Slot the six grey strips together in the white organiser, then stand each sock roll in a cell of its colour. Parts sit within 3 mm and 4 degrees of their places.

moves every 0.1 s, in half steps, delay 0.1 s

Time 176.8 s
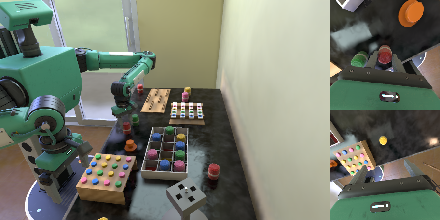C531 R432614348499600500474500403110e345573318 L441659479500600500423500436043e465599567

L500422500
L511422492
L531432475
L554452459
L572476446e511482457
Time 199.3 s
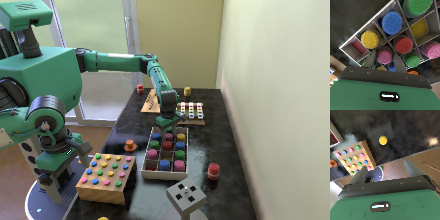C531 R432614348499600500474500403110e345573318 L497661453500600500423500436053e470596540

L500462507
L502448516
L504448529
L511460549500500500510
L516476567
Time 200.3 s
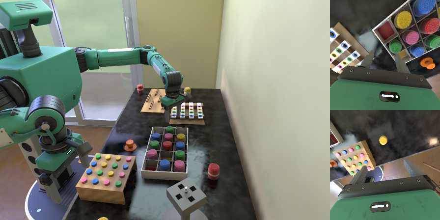C531 R432614348499600500474500403110e345573318 L504648479500600500423500436063e466589564

L526500607e472502574
L527498606e472502567
L528496608e470500564
L526500607e469502559
L526500607e466498559
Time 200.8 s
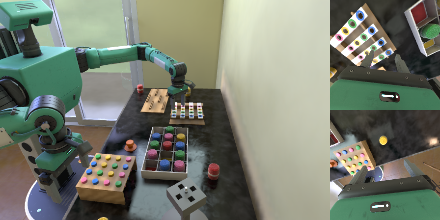C531 R432614348499600500474500403110e345573318 L511648509500600500423500437063e458589584

L527500606e469498549
L529498605500500500500e472498543
L527500606
L527504609
L528506608
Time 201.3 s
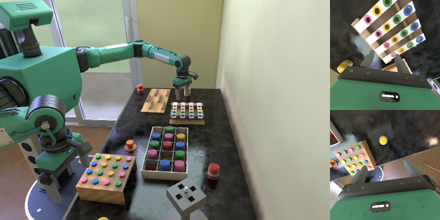C531 R432614348499600500474500403110e345573318 L518648538500600500423500437063e449589599

L527506606
L526508604e479500522
L527510606e481500518
L526510604e491498511
L524512598
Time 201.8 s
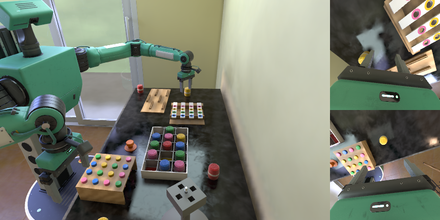C531 R432614349499600500474500403110e345573318 L525651568500600500423500437063e442589607

L521508584
L515506561
L509504536
hold
L498498501
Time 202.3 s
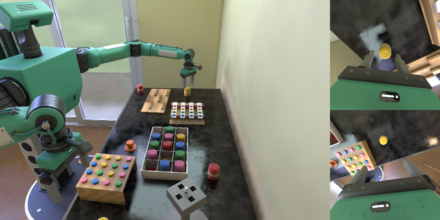C531 R432614349499600500474499403110e345574318 L530654587499600500423499437063e441590608

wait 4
L499498498
hold
hold
hold
L494514499
L494530499
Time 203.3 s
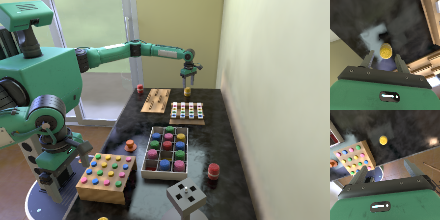C531 R432614349499600500474500403110e345574318 L530654588500600500423500437063e441590608

L494534499
L494528499
L494514499
L497502500499500498500
hold
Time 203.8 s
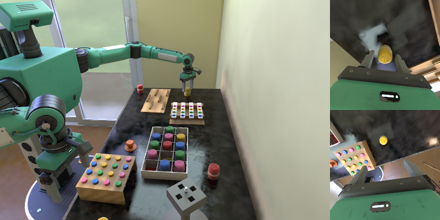C531 R432614349499600500474499403110e345574318 L529661588499600500423500437063e440593608

L498498501500500500475
hold
hold
hold
L497492500
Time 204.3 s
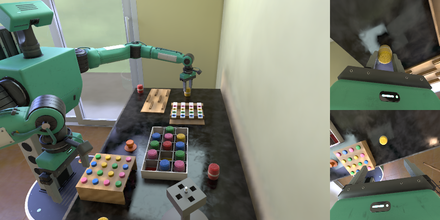C531 R432614349499600500474500403110e345574318 L529661588500600500423500437043e440593608

L497468500
L496442498
L495424489e498474501
L488422477e503470500
L478438449
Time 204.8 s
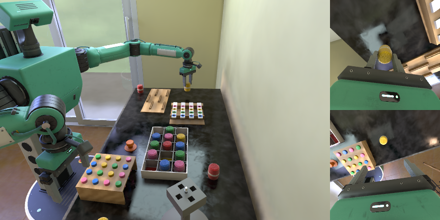C531 R432614349499600500474499403110e345573318 L529649586500600500423500436043e439590609

L465466424
L460484408
L457494400
L457498396e517498485
L456498398e520496480
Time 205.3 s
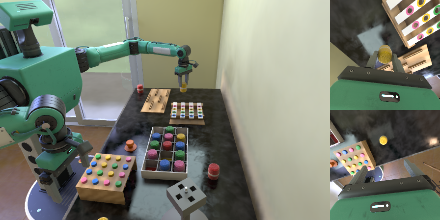C531 R432614349499600500474499403110e345573318 L520642563500600500423501437043e439587609

L455498397e524498475
L455500397
L456498398
L456498398
L456498398e537498456
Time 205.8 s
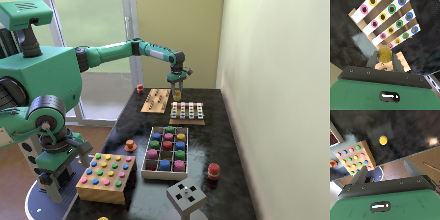C531 R432614349499600500474500403110e345573318 L510642537500600500423501436043e445587603

L456498398e537496449
L458498397e539500445
L457500400e540502439
L456500398e539502435
L456500398e539502427
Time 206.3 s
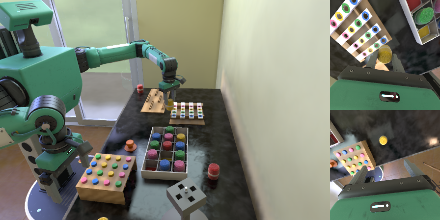C531 R432614348499600500474500403110e345573318 L498642506500600500423500436043e455587590

L456502398e535504425
L457502403500500500500e534502421
L458500404
L463500411
L470500431
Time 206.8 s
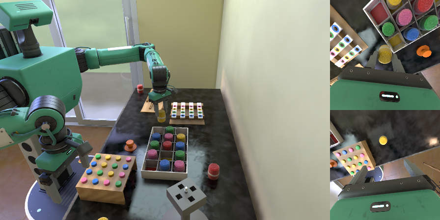C531 R432614348499600500474500403110e345573318 L487643477500600500423500436043e465587569

L480500455
L490500480
L498498497
hold
hold
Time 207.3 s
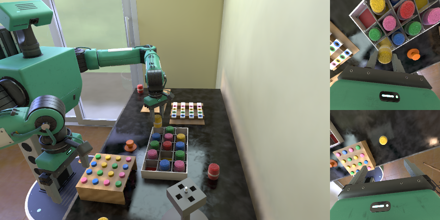C531 R432614348499600500474500403110e345573318 L484643469500600500423500436043e467588560

hold
hold
L498498504
L499500506
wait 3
L498524501
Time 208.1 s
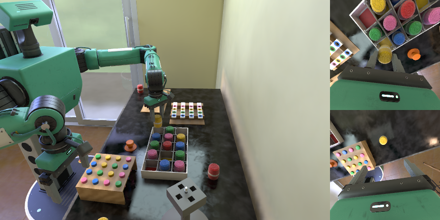C531 R432614348499600500474500403110e345573318 L484643469500600500423500436043e467588560

L498550501
L498562501e499528496
L500562503e499526496
L498548501e499524496
L498532501e499520496
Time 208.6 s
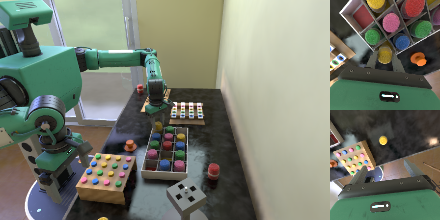C531 R432614348499600500474500403110e345573318 L484656469500600500423500436043e467593559

L498512501e500504497
Le500502497
hold
hold
L500500503500500500510
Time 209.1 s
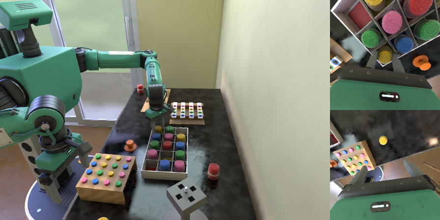C531 R432614348499600500474500403110e345573318 L484660469500600500423500436043e467595559

hold
L498498501
hold
L498494501
L499474506
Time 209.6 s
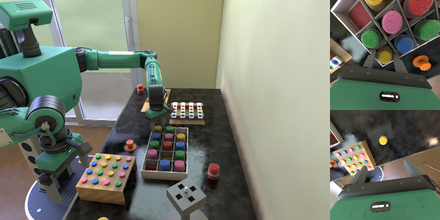C531 R432614348499600500474500403110e345573318 L484660469500600500423500436053e467596559

L498452511
L492446523
L486454539500500500510
L483468562
L477484578e476488576
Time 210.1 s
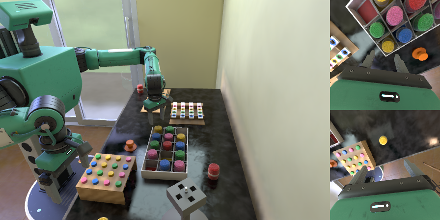C531 R432614348499600500474500403110e345573318 L482649475501600500423501436063e466591564

L474494593
L472498604
L470500608
L470500608500500503500
L470500608
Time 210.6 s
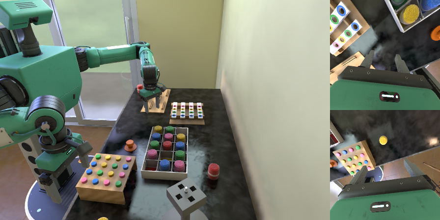C531 R432614348499600500474500403110e345572318 L474648502501600500423500436063e455589589

L469500611
L470498608
L470498608
L470500608
L470500608
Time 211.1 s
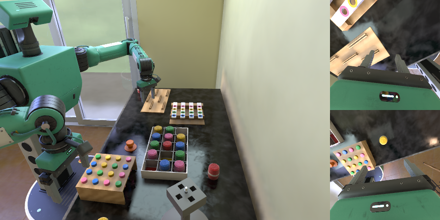C531 R432614348499600500474500403110e345572318 L465648532500600500423500436063e433589615

L470500608500500500500
L470502608
L470504608
L470506605e389494538
Re503504500 L470506605e389500531
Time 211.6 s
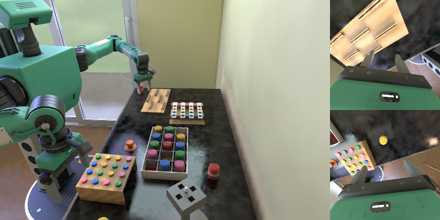C531 R432614349499600500474500403110e345572318 L458649559500600500423500437063e402586632

L470506608e392500524
L471508607e397494515
L471512607e407492508
L472514604e415492502
L473512596e426496499
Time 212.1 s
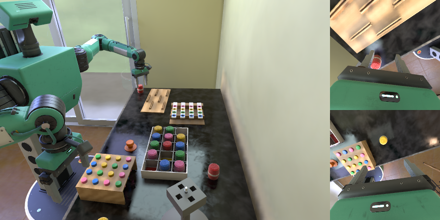C531 R432614349499600500474500403110e345572318 L448651591500600500423500437063e372585637

L478508572e444496498
L486506549
L493504525
L497500507
hold
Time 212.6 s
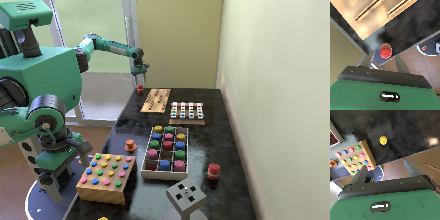C531 R432614349499600500474500403110e345573318 L444654606499600500423500437063e359584637

hold
L497498500499500498500
L497500500
L497514500
L499528498
L499532498
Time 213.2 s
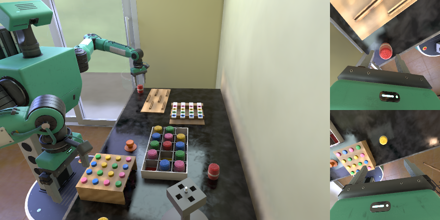C531 R432614349499600500474500403110e345573318 L444656606500600500423500437063e358584637

L496526498
L497514500
L497504500
hold
L498498501500500500475
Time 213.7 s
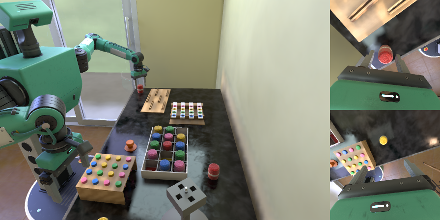C531 R432614349499600500474499403110e345573318 L444661605500600500423500437063e360583637

hold
hold
hold
L499494498
L499470498
L498444501e487506499
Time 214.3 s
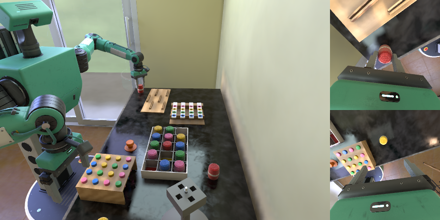C531 R432614349499600500474499403110e345573318 L444660605500600500423500437043e360583637

L499424498e487510499
L501416492e497506500
L510422473e521504502
L522436452e545504504
L535464428e577506504
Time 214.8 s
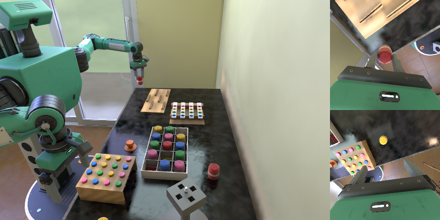C531 R432614349499600500474499403110e345573318 L445641603500600500423500437043e359585637

L542486411
L546496403
L545498401500500500500
L543498400
L545498401
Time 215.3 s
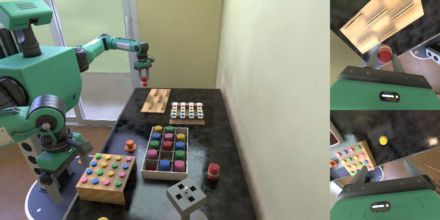C531 R432614349499600500474499403110e345573318 L455637582500600500423500436043e385585636

L546498403
L546498403
L545498401
L545498401
L546496403e602502436
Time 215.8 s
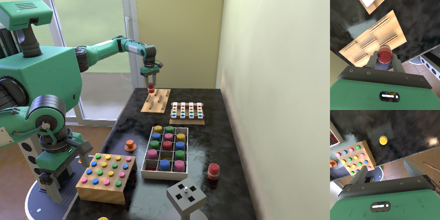C531 R432614349499600500474499403110e345573318 L470637552500600500423500436043e416587626

L546496403e599498426
L546498403e589500426
L546500403e585500419
L544502404
L544502404502500499500
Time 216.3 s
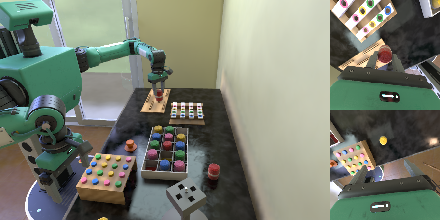C531 R432614348499600500474499403110e345573318 L484637525499600500423499436043e442587607

L545502401
L546504400
L546506403
L546508403
L545508406e539498403
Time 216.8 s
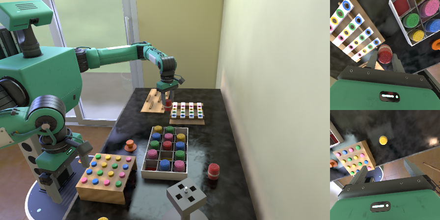C531 R432614348499600500474499403110e345573318 L496638500499600501423500436043e460589581

L545510406
L543510410
L541512416
L533508437
L521506458
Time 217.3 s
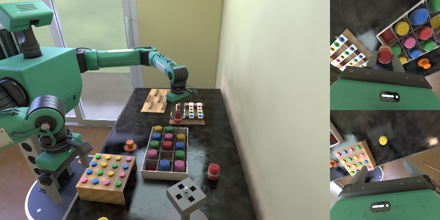C531 R432614348499600500474500403110e345573318 L510642472499600501423500436043e469589554

L512502482
L503500498499500498500
hold
hold
L500524503
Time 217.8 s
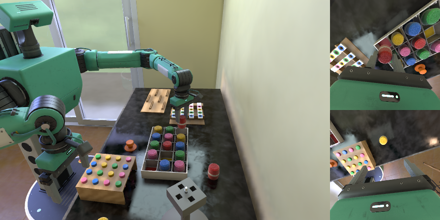C531 R432614348499600500474500403110e345573318 L514643466500600500423500436043e469590547

L498550504
L498566504e497526500
L499564506e498528497
L498548504e498524497
L497532502
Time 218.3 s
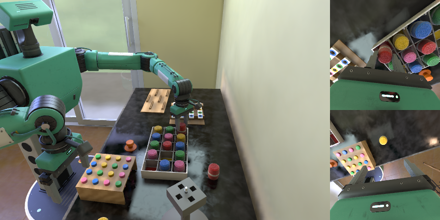C531 R432614348499600500474500403110e345573318 L514656466500600500423500436043e469596547

L498512501
hold
hold
R525502514499500498460 L500498503500500500510
R552506527498500494460 L500494503
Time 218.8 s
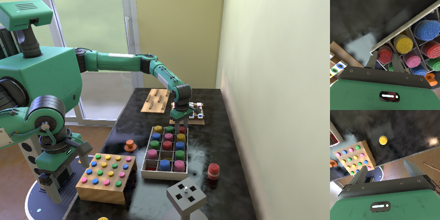C531 R432614348499600500474500403110e345573318 L513661467500600500423500437043e469598547

R574510538497500492465 L501474504
R585512542497500490500 L499448506
R592514545497500490500 L496430515
R594514545497500490500 L495424528
R594514548496500488500e585490530 L498432548
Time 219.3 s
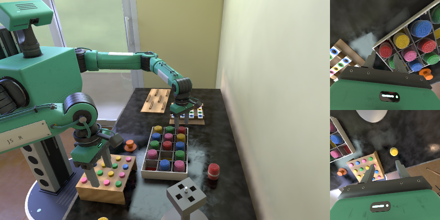C531 R452618358506600498474500403063e363570321 L513651468500600500423500437053e469594549

R594512548496500488500e583490534 L495442565
R596512547496500488500e584496538 L494460583
R596514547496500488500e585500542 L493476596
R594514545496500488500e583504546 L493490603
R597514546496500488500e581506550 L493494606
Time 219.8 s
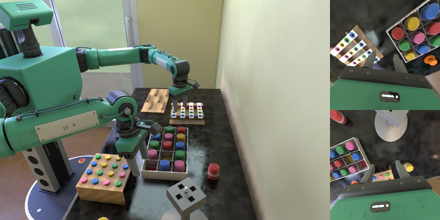C531 R478622371516599495474499403063e386568331 L512638487500600500423500437053e466588566

R596514544496500488500e580506556 L493500603
R593514544497500490500 L492500602
R596514544498500487500 L492500605
R593512544498500487500 L492498602e459496569
R592512542496500488500 L494498598500500500500e458494562
